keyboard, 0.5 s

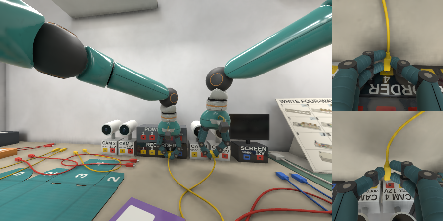R 154 140 373, 1 98 22, -100 -1 7, 6, tips 0 -13 145, 12 11 146, -12 11 147. L 13 182 456, 2 98 20, -99 -1 13, 6, tips 0 11 145, 12 -11 146, -12 -12 146. Base. Head 7 0. Camera 1060, 0 0 100, 100 0 0

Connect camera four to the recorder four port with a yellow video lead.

R> x6 L> d2 f1 w14 x6 thumb 0 -5 -4 index 0 6 -3 middle 0 5 -3
